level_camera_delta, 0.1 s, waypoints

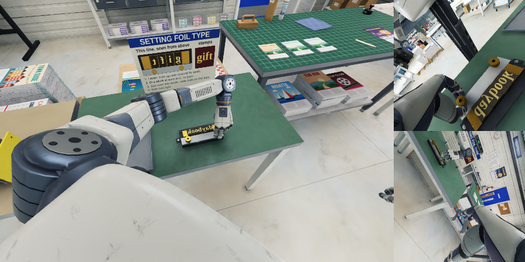R 524 440 57, 34 91 26, -41 -10 91, 96, tips 15 -12 123, 21 106 124, 4 106 125, -13 107 122, -28 104 102. L 95 600 434, 0 100 -1, 4 1 100, 20, tips 15 -29 124, 24 -64 126, 6 -64 125, -10 -43 56, -22 -41 51. Base. Head 37 54. Camera 649, 0 81 59, 100 0 0

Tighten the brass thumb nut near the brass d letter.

R500500500500501501500t500500500i500500500 L501500501500481500506t500504500i500496500m500496500r500500500l500500500 B500500500 E501499
